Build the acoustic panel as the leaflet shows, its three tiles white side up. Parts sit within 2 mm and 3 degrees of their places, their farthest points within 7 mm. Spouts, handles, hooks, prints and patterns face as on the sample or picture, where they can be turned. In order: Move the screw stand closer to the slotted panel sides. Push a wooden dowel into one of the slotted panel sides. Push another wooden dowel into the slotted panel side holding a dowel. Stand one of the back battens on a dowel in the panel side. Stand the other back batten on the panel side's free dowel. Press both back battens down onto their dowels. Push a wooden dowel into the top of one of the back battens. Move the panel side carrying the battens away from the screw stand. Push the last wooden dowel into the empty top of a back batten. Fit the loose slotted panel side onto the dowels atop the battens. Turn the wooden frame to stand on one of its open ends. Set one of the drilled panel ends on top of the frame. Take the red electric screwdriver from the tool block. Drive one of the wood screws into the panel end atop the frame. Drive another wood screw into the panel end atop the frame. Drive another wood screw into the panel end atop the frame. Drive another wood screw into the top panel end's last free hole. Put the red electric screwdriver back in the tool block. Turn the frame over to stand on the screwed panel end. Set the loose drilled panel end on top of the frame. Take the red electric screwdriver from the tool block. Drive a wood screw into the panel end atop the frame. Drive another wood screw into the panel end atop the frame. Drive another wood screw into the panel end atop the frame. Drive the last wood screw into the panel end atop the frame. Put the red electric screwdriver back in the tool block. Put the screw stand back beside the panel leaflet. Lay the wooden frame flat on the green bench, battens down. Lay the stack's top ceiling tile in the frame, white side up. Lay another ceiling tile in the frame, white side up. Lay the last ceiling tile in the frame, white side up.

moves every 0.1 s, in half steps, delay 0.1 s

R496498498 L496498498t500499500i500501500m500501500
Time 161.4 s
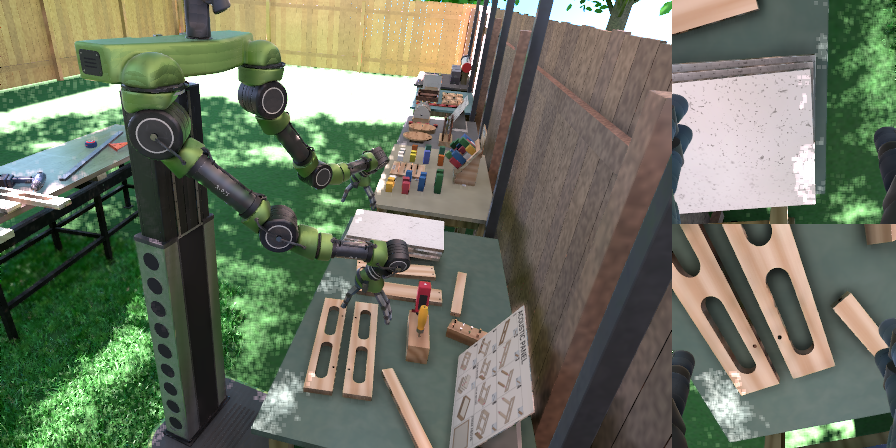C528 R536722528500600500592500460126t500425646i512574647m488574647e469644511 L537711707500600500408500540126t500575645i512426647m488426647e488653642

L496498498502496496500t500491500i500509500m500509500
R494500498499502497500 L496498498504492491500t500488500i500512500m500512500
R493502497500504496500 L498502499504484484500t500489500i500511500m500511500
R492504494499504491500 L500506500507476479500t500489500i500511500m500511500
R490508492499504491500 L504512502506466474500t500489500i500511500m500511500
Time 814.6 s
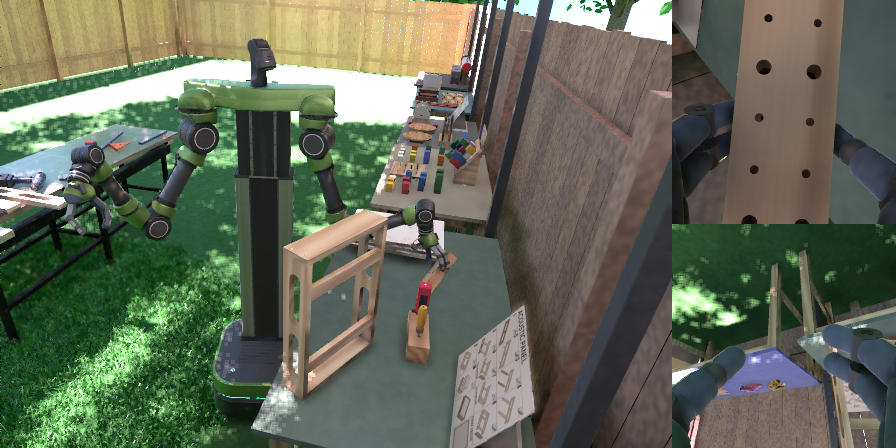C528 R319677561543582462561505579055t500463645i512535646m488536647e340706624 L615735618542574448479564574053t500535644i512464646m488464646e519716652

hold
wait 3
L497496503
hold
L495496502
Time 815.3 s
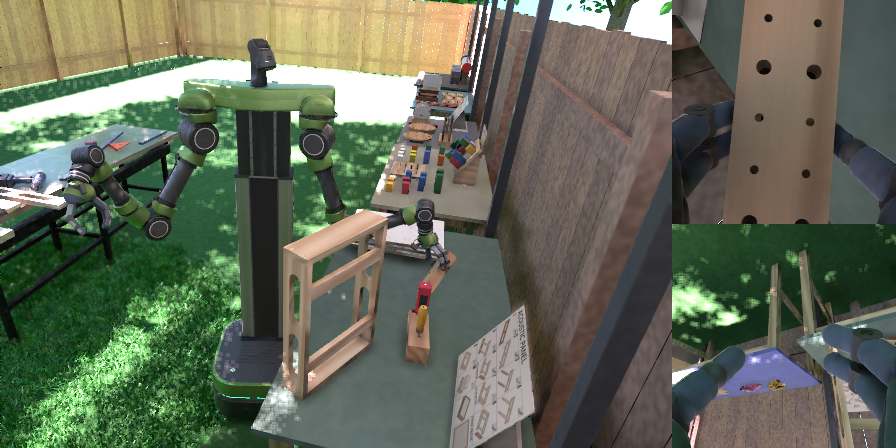C528 R319677561543582462561505579055t500463645i512535646m488536647e340706624 L615735618542574448478564574053t500535644i512464646m488464646e518716652

hold
hold
hold
hold
L500500504486490503500
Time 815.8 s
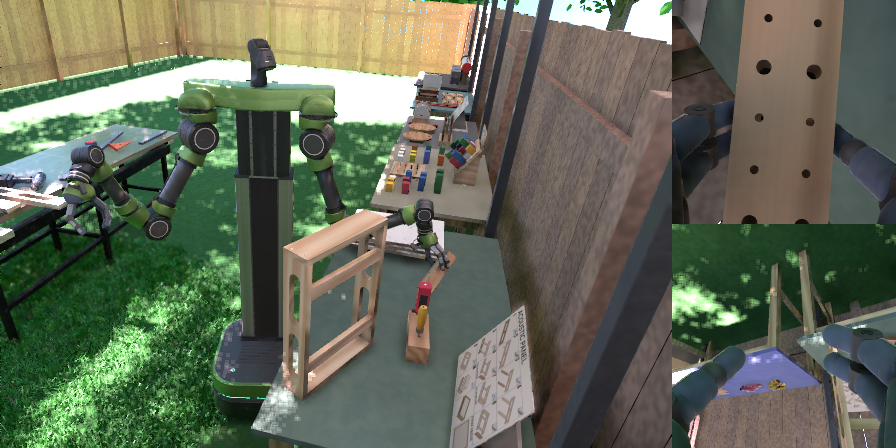C528 R319677561543582462561505579055t500463645i512535646m488536647e340706624 L615735618542574448478564574053t500535644i512464646m488464646e518716652

L502502505474482506500
L501504507463474511500
L501504507460472514500
L500508504458470517500
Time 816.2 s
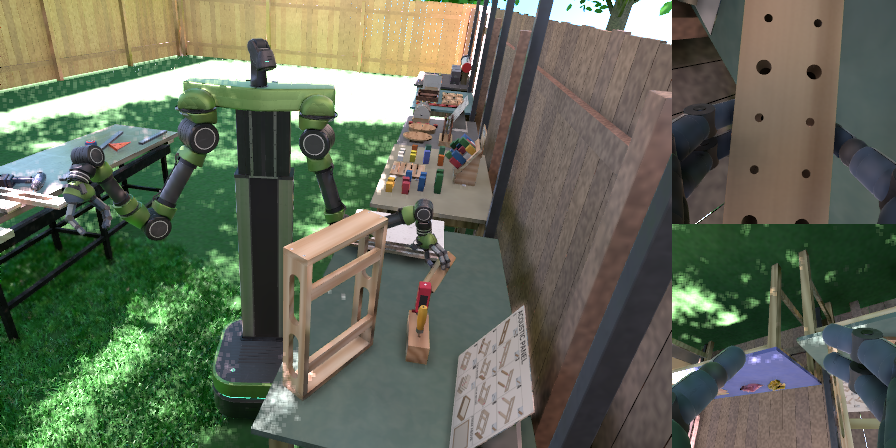C528 R319677561543582462561505579055t500463645i512535646m488536647e340706624 L616736618546567441467574558053t500535644i512464646m488464646e517717654

L501510503459470520500
L501514503462468523500
L501516503463468526500
L500518500465468527500
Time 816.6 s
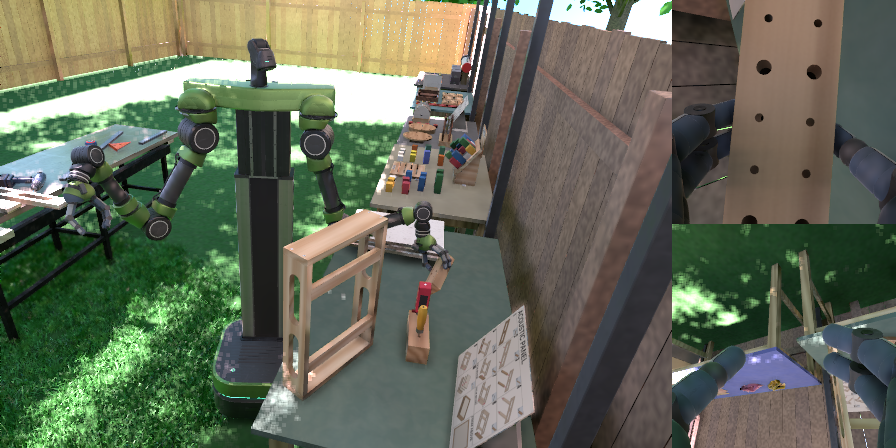C528 R319677561543582462561505579055t500463645i512535646m488536647e340706624 L616738618548561437452579539053t500535644i512464646m488464646e516717656

L501520498466468529500
L501520498468468530500
L502520496470468531500
L502520496470468531500
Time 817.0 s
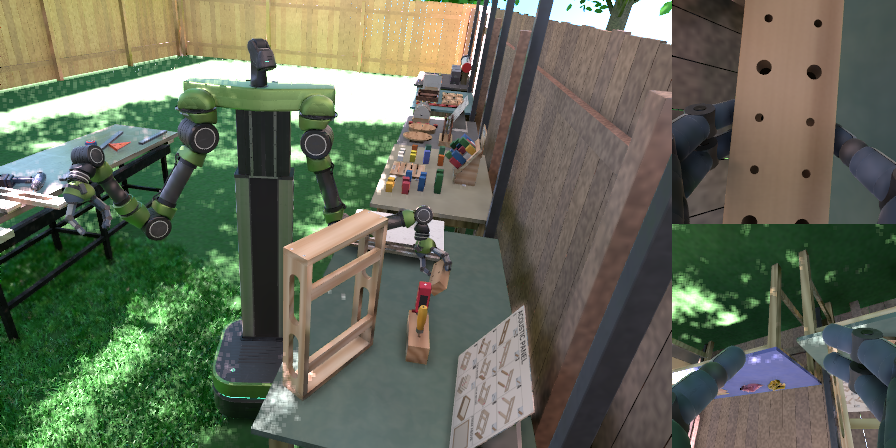C528 R319677561543582462561505579055t500463645i512535646m488536647e340706624 L616741618550557435435575516053t500535644i512464646m488464646e516717657

L503520493472466532500
L502520490472466532500
L502520486474466532500
L503520482474464531500
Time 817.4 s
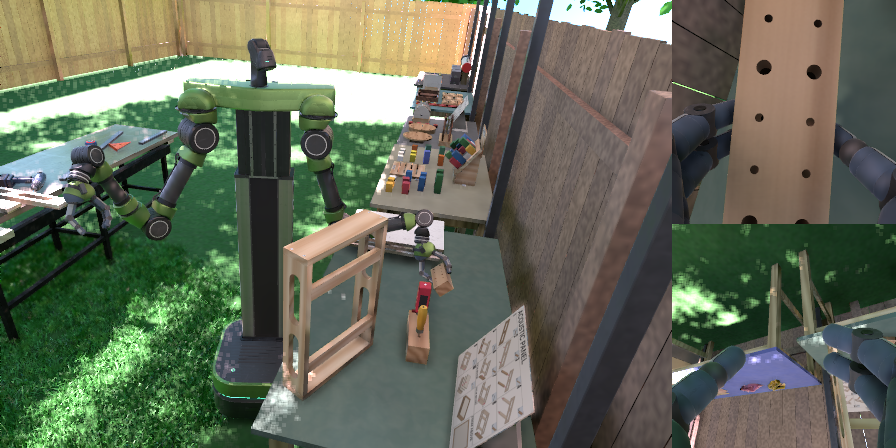C528 R319677561543582462561505579055t500463645i512535646m488536647e340706624 L617744616552557436423564493053t500535644i512464646m488464646e517717657

L502520479476464531500
L502518475478464532500
L501518470480462533500
L502518464482462534500
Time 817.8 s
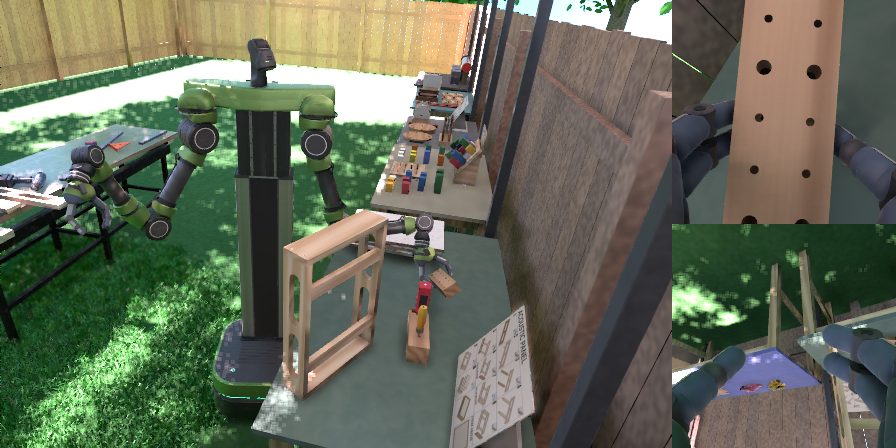C528 R319677561543582462561505579055t500463645i512535646m488536647e340706624 L618748612555558440417548472053t500535644i512464646m488464646e516717657

L503518462482462534500
L503518460484462534500
L502516458486462535500
L504516454490460535500
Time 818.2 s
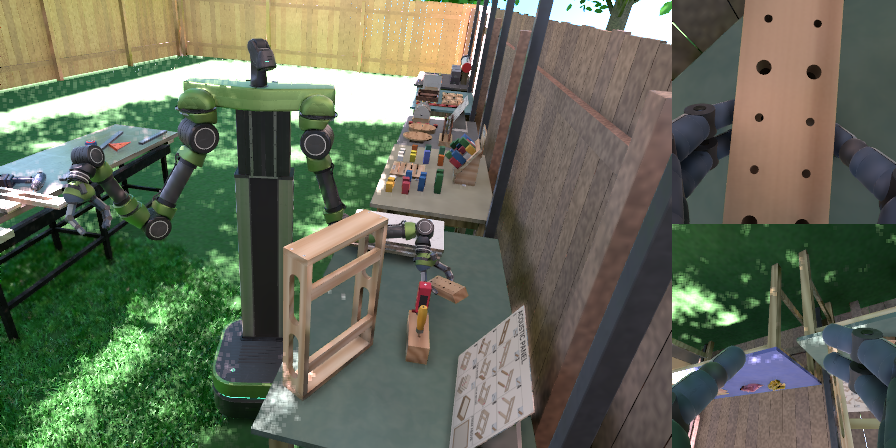C528 R319677561543582462561505579055t500463645i512535646m488536647e340706624 L618751606555564446418530451053t500535644i512464646m488464646e517717656

L503516451493460534500
L504516450494460534500
L504516448495460533500
L507516447497458533500
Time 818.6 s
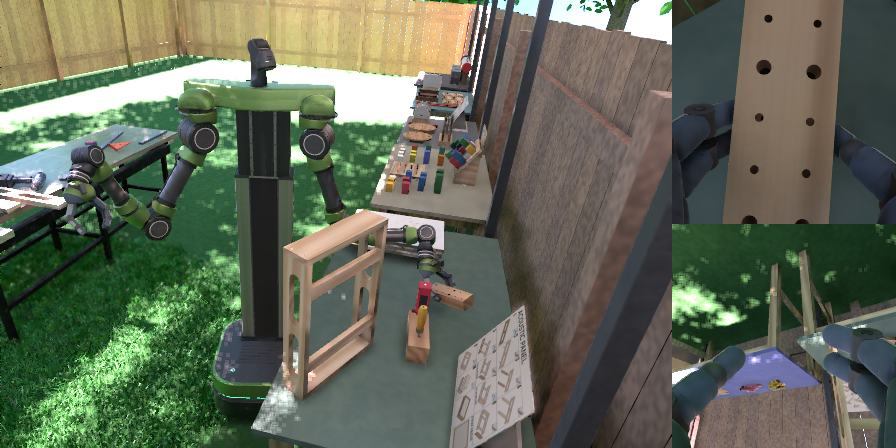C528 R319677561543582462561505579055t500463645i512535646m488536647e340706624 L619754599553572456426514434053t500535644i512464646m488464646e518716653

L507516447500458532500
L508514445504458532500
L508514443507458531500
L510514439509458532500
